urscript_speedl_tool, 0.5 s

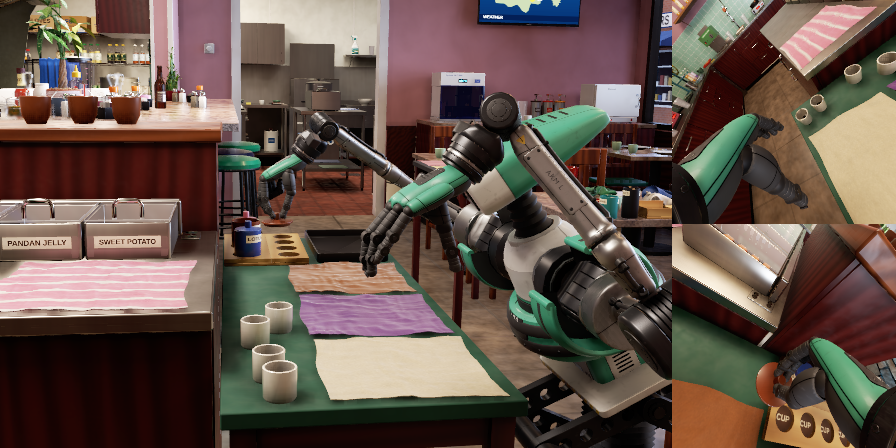R -130 296 1730, 0 100 -2, -100 0 2, 7, tips 15 34 125, 24 56 125, 7 56 126, -10 43 56, -22 42 51. L 105 237 997, -1 100 0, 99 1 13, 96, tips 15 12 123, 21 -106 124, 4 -106 125, -13 -107 122, -28 -104 102. Base. Camera 432, 0 18 98, 100 -2 0

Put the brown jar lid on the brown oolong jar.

speedl(in_tool([-0.196, 0.068, -0.008, 0.00, 0.00, 0.21]), a=5) # right
rq_move(255) # right
set_thumb([0.000, 0.000, 0.000]) # right
set_index([0.000, 0.000, 0.000]) # right
set_middle([0.000, 0.000, 0.000]) # right
set_ring([0.000, 0.000, 0.000]) # right
set_little([0.000, 0.000, 0.000]) # right
speedl(in_tool([0.000, 0.000, 0.000, 0.00, 0.00, 0.00]), a=5) # left
rq_move(0) # left
set_thumb([0.000, 0.000, 0.000]) # left
set_index([0.000, 0.000, 0.000]) # left
set_middle([0.000, 0.000, 0.000]) # left
set_ring([0.000, 0.000, 0.000]) # left
set_little([0.000, 0.000, 0.000]) # left
set_base([0.000, 0.000, 0.000])
